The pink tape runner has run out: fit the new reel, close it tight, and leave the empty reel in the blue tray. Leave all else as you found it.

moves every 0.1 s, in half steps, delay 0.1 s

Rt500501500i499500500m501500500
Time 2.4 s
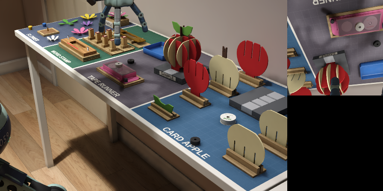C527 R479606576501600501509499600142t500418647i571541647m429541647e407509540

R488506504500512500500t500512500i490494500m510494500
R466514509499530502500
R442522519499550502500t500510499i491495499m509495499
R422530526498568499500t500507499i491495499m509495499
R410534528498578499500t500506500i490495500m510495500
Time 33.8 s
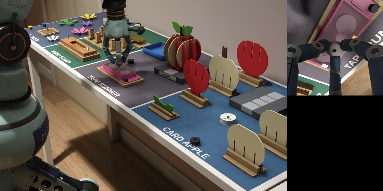C527 R474636594500600499419500442019t500482646i515509646m485509646e434509552

R518472514500562500500
R533480525500580500500
R550490536500588500500
R557498541498586499500
R553506539498588499500
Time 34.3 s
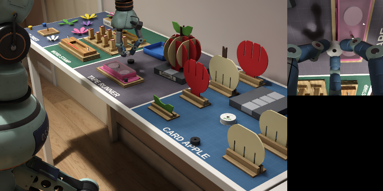C527 R482631600499600500400499503019t500482646i515509646m485509646e436510553

R546516535499592497500
R535526525501590498500
R526536520501592498500
R519548512499592497500
R512556507499588497500
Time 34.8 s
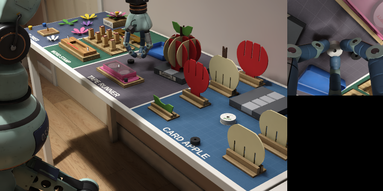C527 R492637608499600500437500577019t500482646i515509646m485509646e445517561

R505550504501560498500
R500540500500532500500
R498522499500514500500
hold
R500500500
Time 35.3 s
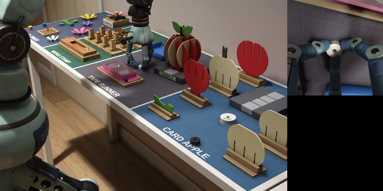C527 R493647609500600500472500596019t500482646i515509646m485509646e451522566

Rt500515492i482488489m517488489
Rt500512495i486491493m513491493
Rt500504498i495497498m505497498
Rt500499500i501501500m499501500
Rt500497500i502502500m497502500
Rt500495500i504503500m496502500
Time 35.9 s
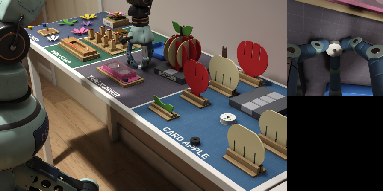C527 R493647609500600500471500596022t500480646i516509647m484509646e451522566

Rt500489500i510506500m490506500
Rt500491500i509505500m492505500
Rt500495500i506503500
Rm498501501
hold
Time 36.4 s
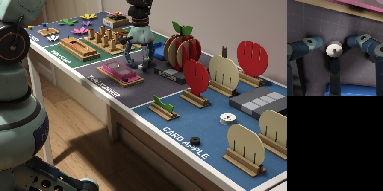C527 R493647609500600500471500596044t500470646i526515647m474515646e451522566

R500496500500502500500
R500478500500510500500
R500458500500522500500
R496446494500552500500
R492444488500580500500
R486452481498592499500
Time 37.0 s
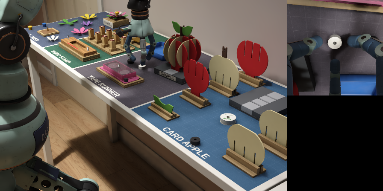C527 R493640608500600500492500600044t500470646i526515647m474515647e448519563

R479464472498596499500
R472476462500596500500
R465484453500596500500
R460492444498596499500
R459498444498594499500
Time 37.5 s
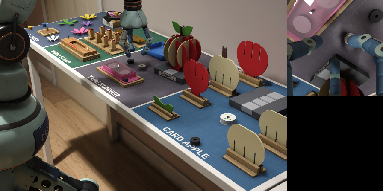C527 R487631599500600500572500569044t500470646i526515647m474515647e439511554

R463500450500584500500
R470500457500572500500
R484500476499540502500
hold
hold
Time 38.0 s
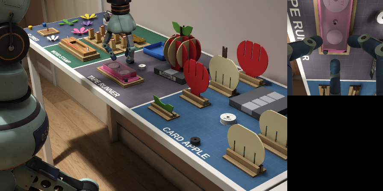C527 R478630587500600500600500508044t500470646i526515647m474515647e431507547

R500500500
R500502500t500494501i505503500m494503500
R500518500t500482501i516509500m484509500
R500534500t500482500i515509500
R500540500498500499500
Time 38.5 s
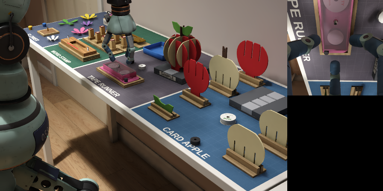C527 R478632587500600500600500507057t500463647i531518647m468518647e432508548

R502538501
R500536500t500499500i502501500
R500532500m499501500
R500520500
hold
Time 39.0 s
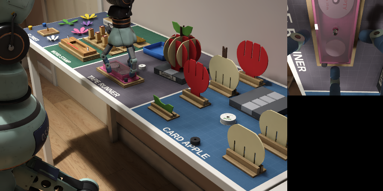C527 R478642587500600499600500507081t500451647i542524647m458524647e439511552

hold
hold
Rt500512500i491495500m509495500
Rt500504499i495497499m505497499
Rt500503500i497498500m503498500
